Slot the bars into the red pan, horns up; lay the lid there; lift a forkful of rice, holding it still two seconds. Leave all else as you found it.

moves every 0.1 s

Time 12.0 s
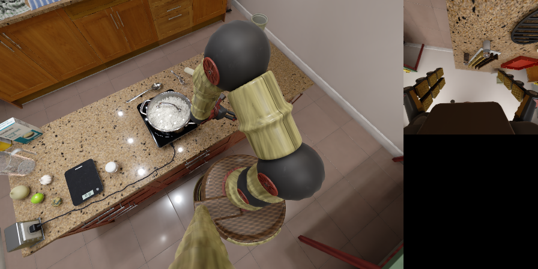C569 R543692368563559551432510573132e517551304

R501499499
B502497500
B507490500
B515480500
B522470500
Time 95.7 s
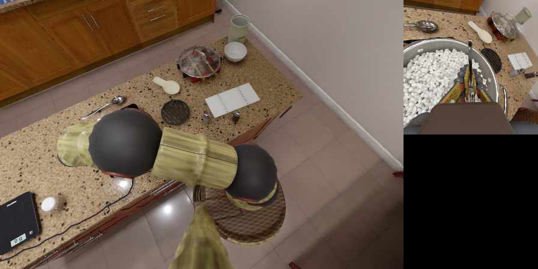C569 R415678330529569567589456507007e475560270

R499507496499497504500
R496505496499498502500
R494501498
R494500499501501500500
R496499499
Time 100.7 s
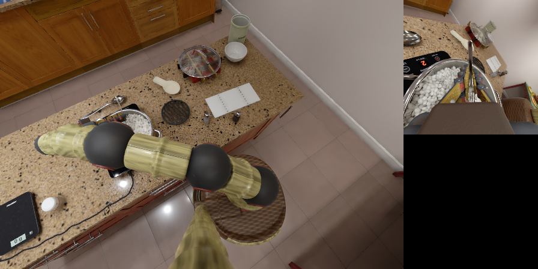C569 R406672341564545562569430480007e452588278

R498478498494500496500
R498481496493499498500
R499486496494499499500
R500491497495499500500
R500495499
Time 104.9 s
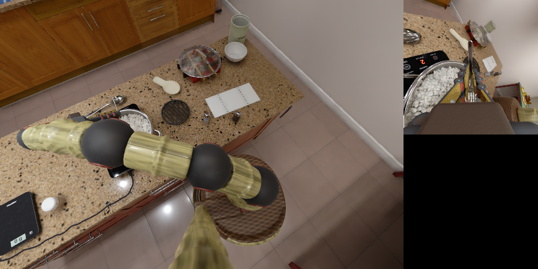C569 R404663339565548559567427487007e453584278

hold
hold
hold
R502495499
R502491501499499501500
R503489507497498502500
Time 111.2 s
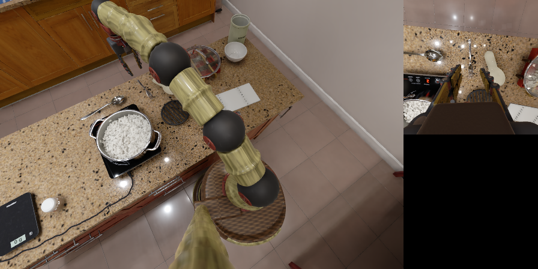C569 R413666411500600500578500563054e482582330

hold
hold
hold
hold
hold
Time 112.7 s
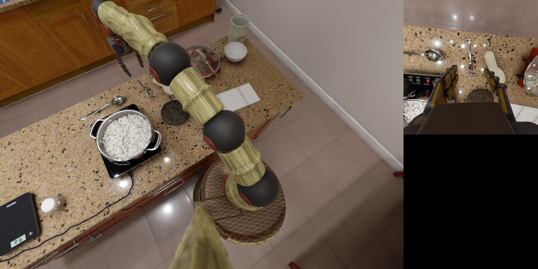C569 R413667410500600500578500563070e482582331

done
